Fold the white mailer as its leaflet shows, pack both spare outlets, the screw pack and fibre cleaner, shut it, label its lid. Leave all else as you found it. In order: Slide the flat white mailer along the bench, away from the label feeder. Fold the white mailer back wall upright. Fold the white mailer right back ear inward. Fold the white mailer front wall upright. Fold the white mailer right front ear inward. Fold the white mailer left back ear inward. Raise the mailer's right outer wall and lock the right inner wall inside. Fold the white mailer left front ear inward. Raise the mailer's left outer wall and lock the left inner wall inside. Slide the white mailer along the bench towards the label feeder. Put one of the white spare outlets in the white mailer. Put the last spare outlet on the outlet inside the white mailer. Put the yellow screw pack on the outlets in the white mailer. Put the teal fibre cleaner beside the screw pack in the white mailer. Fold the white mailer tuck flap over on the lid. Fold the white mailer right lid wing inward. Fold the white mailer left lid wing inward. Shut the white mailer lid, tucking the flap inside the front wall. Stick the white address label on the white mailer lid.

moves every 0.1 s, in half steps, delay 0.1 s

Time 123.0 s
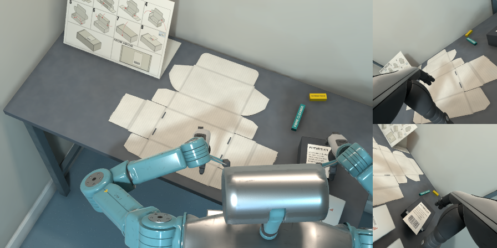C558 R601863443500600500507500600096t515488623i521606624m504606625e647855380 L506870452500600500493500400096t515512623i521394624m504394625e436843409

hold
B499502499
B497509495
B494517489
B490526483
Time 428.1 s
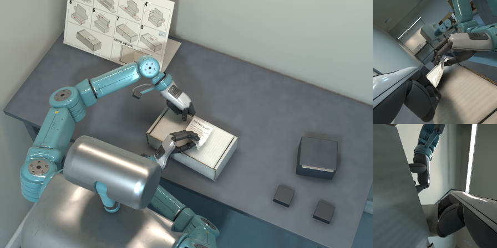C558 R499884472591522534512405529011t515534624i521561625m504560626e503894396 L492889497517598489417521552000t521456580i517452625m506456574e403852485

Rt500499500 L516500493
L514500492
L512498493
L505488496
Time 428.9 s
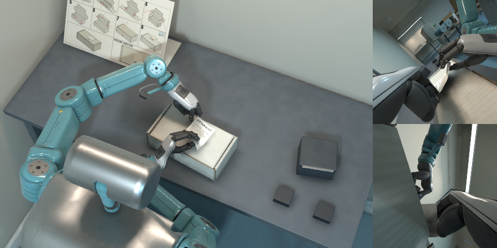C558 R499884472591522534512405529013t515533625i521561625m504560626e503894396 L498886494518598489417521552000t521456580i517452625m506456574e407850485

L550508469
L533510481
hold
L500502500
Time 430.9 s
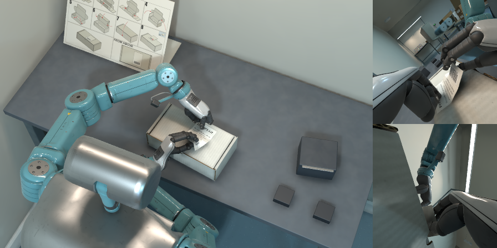C558 R498884472591522534512405529011t515534625i521561625m504560626e502894396 L506891490517598489417521552000t521456580i517452625m506456574e414852483

R498500501t501499499 L495500504
R496500502t500499499 L492500506
L492504506
L496508502
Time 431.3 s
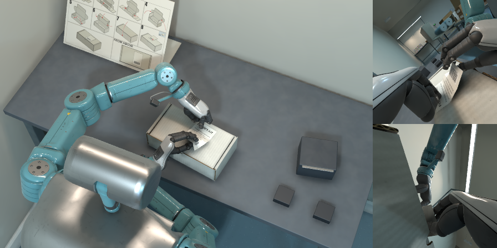C558 R498884472591522534512405529012t516534624i521561625m504560626e502894396 L505891490517598489417521552000t521456580i517452625m506456574e413852483

L500512500
L500516500
hold
hold
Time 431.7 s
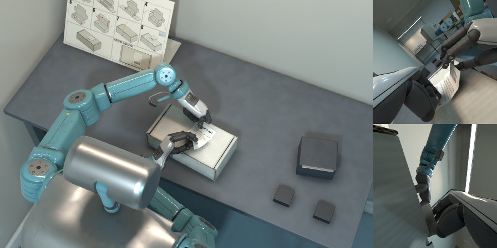C558 R498884472591522534512405529012t516533624i521561625m504560626e502894396 L505891490518598489417521552000t521456580i518452624m506456574e413853483

Rt499500501 L500504500
L499494498i499499500
L505480491e498484505
L508470483
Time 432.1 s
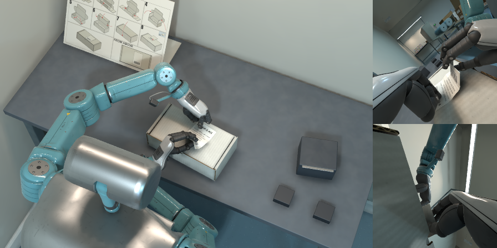C558 R498885472591522534512405529013t515533625i521561625m504560626e502894396 L505891490517598489417521552000t521456580i517452624m506456574e413852483

L507478486
Li500498501
Rt499501499
hold
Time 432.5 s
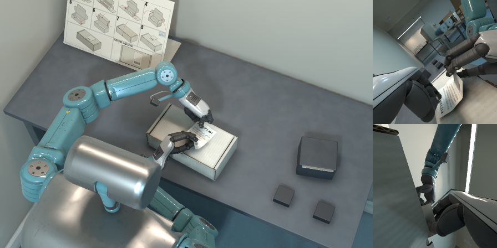C558 R498884472591522534512405529012t515533625i521561625m504560626e502895396 L506887488517598489417520552000t521456580i517454624m506456574e413850484

hold
hold
Rt500499500
L498500496498500501500
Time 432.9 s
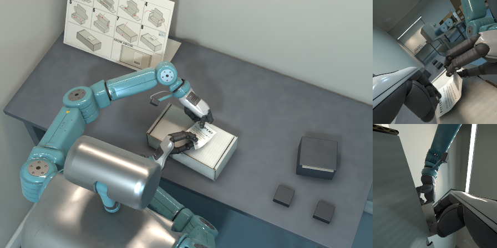C558 R498884472591522534512405529011t514534624i521561625m504560626e502895396 L506887488517598489417521552000t521456580i517452625m506456574e413850484

L495500489490502507500
Rt501500500 L493498484482504510500
R498504496 L494498481481506511500
R497506493 L492500482483504512500
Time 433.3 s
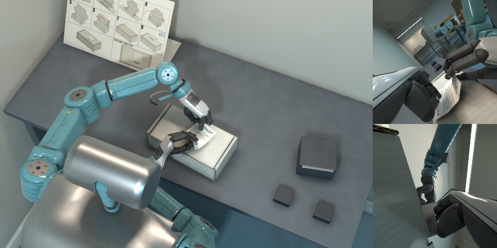C558 R498884472591522534512405529012t514533624i521561625m504560626e502895396 L505886486514598482417521552000t521456580i517452625m506456574e415850483

R496506491 L494506487490502507500
R497504493 L495512493
R498504495t500500501 L496514495
L496514495
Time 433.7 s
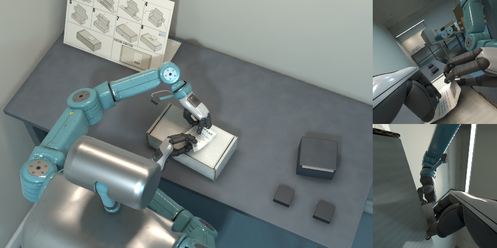C558 R497886470591522534512405529012t515533624i521561625m504560626e502895395 L503887483508596474417521552000t521456580i517452625m506456574e416851483

R500500500 L496516495
L494518496
L497522499
L498522501
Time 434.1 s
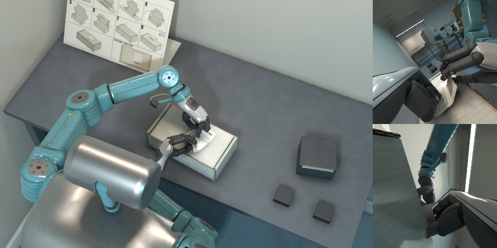C558 R497886470591522534512405529012t515533625i521561625m504560626e502895395 L502891482509596474417521552000t521456580i517452625m506456574e415853483

Rt500500499 L498518501501500502500
hold
Li499499500
hold
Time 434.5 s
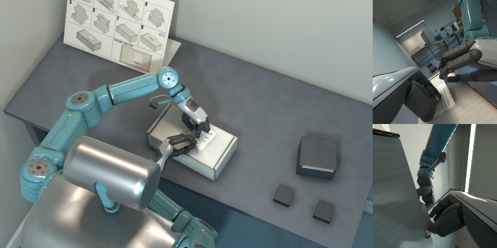C558 R497886470591522534512405529012t515533624i521561626m504560626e502895395 L503891482509596474417522552000t521456580i518453624m506456574e415853482

R497498499
R492494491
R486490482500498504500 Li499498501
R486484473505488511500
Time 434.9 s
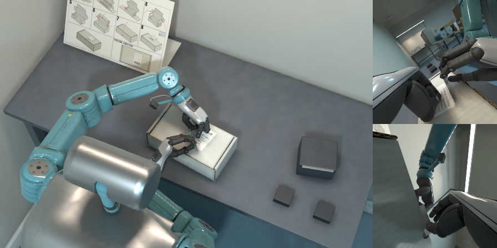C558 R496885469591522534512405529012t515533624i521561626m504560626e502896394 L503891481509596474417522552000t521456580i517452624m506456574e415854482

R489478465508480518500
R492476462510476522500 Li499500500
R493476464510476522500
R492478466511478521500
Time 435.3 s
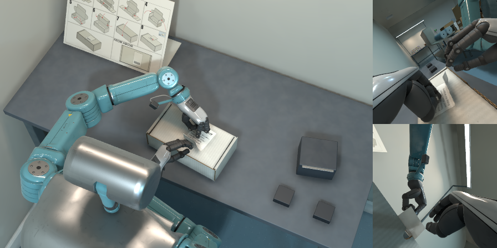C558 R493882463585529544519406527012t515533624i521561626m504560626e506899389 L502891481509596474417522552000t521456580i517452625m506456574e415854482

R492482473510482518500
R496490486
R501498497501498502500
hold
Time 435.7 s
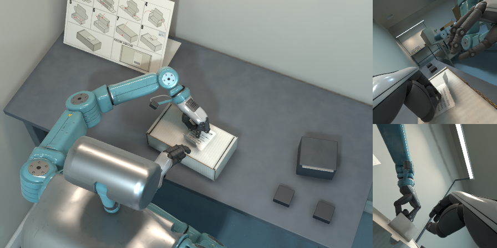C558 R491877457572537558528407524012t515533624i521561625m504560626e509901384 L503891481509596474417522552000t521456580i517453624m506456574e415854482

Li499499500
hold
hold
Li499497501
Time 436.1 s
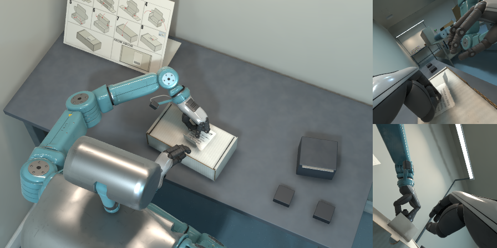C558 R491877457572537558528407524012t515533624i521561626m504560626e509901384 L503891481509596474417522552000t521456580i517453624m506456574e415854482

R502502504
hold
hold
R501500502
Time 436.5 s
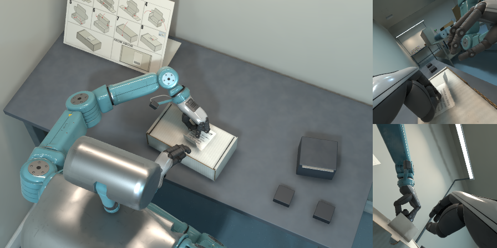C558 R491878457572537558528407524012t515533624i521561626m504560626e509901384 L502891481509596474417522552000t521456580i517452624m506456574e415854482

Rt500499500i500501500m500502500
R507506510500496500500t500496500i500504500m500504500e503504486
R515516520500490500500e508508473
R522522525500486500500e519506474 L499512503
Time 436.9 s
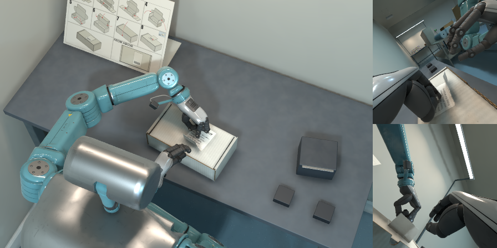C558 R491878458572537559528407524015t515532624i521562625m504562625e509901383 L502891481509596474417522552000t521456580i517452625m506456574e415853482

R523524527500486500500 L499506503
R530522533500490500500 L501498502
R537520539 L501492502
R535514530 L500490500
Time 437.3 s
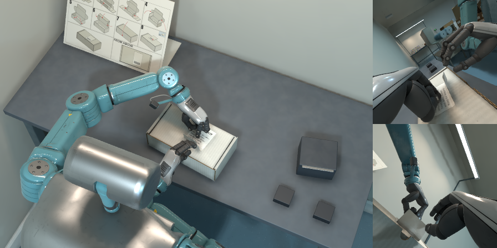C558 R496882464566537565525407527020t515529624i521565626m504564626e514901380 L502891482508596475417521552000t521456580i517451625m506456574e415853482

R524506516 Li500501500
R514502507
R511502504
R509500505
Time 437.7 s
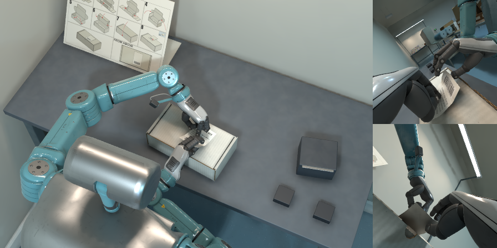C558 R502884468566537566525407527020t515529624i521565626m504564626e517900380 L502890482508596475417521552000t521456580i517452625m506456574e415852482

R508500503
R494496492
R475488474
R474488474e492504497
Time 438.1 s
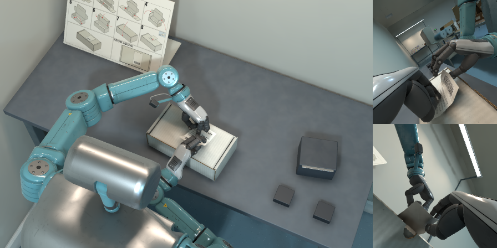C558 R503884468566537565525407527020t515529624i521565626m504564626e518900380 L502890482508596475417521552000t521456580i517452625m506456574e415852482

hold
R499500498
hold
hold
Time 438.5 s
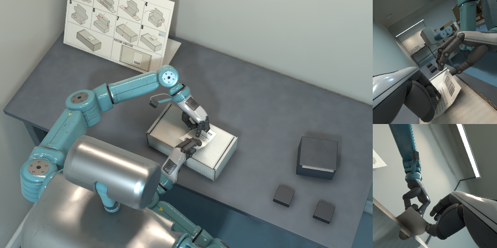C558 R499882465566537566525407527020t515529624i521565626m504564626e517901380 L502890482508596475417521552000t521456580i517452625m506456574e415853482

hold
hold
R500502500
hold
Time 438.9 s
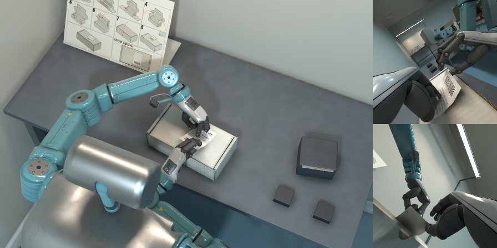C558 R499882465566537566525407527020t515529624i521565626m504564626e517901380 L502890482508596475417521552000t521456580i517452625m506456574e415852482

hold
L499504498
L498506496
R501500502 L496506502
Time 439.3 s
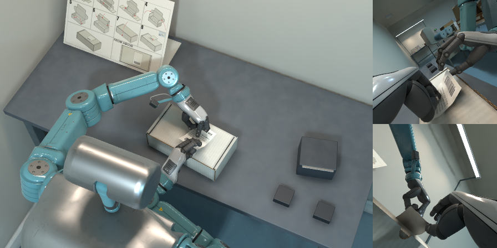C558 R499883465566537566525407527020t515529624i521565626m504564626e517901380 L502890482508596475417521552000t521456580i517452625m506456574e415853482

R502500505 L497502508
R503500507 L496500511
R505500507 L495500509
L498500505
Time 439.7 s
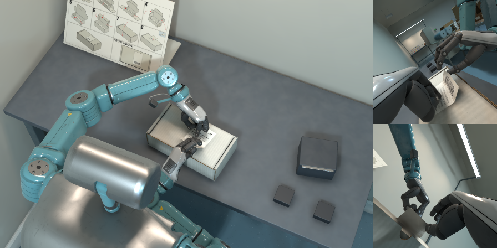C558 R500883466566537565525407527020t515529624i521565626m504564626e517901380 L502891482508596475417521552000t521456580i517452625m506456574e414853482

R501500502
hold
hold
hold
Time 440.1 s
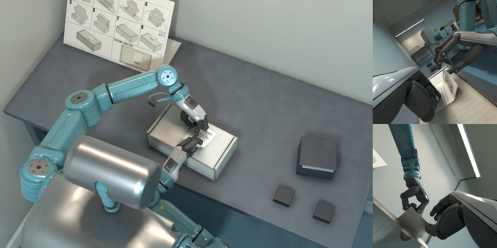C558 R500883466566537565525407527020t515529624i521565626m504564626e517900380 L501891483508596475417521552000t521456580i517452625m506456574e414853482

L501484502
L505470498
L530472483e523480499
L555486465e546484491
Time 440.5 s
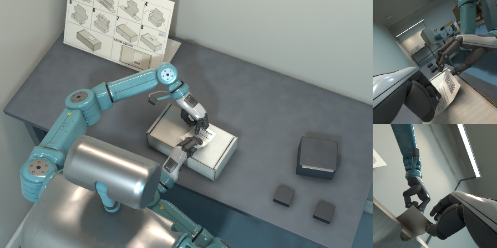C558 R500883466566537566525407527020t515529624i521565626m504564626e517900380 L502888483508596475417521552000t521456580i517452625m506456574e415851483

L564498457e552492484
L553508457
L529520472
L510530487
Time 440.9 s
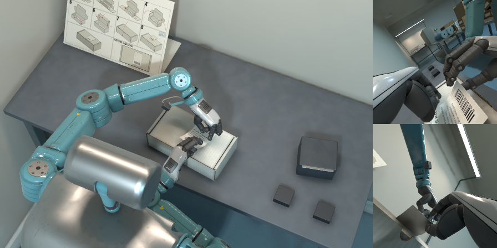C558 R500883466566537565525407527020t515529624i521565626m504564626e517900380 L513887475508596475417521552000t521456580i517452625m506456574e424849480

L501522497
hold
hold
hold
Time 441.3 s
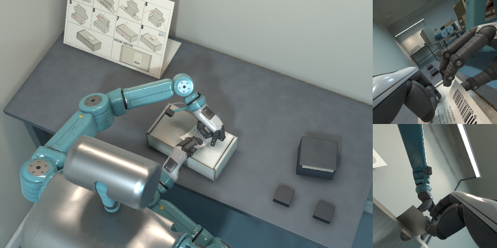C558 R500883466566537566525407527020t515529624i521565626m504564626e517900380 L514891474508596475417521552000t521456580i517452625m506456574e425852479

L490502498
L482502495
L482500499
L487500506
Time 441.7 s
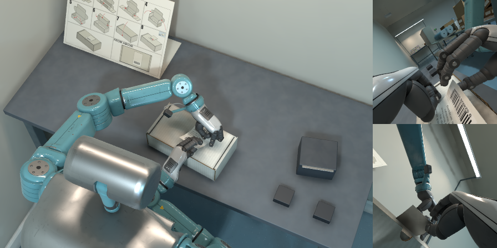C558 R500883466566537566525407527020t515529624i521565626m504564626e517900380 L513891473508596475417521552000t521456580i517452625m506456574e423852480

L490500507
L492500506
L503496501
L515494494
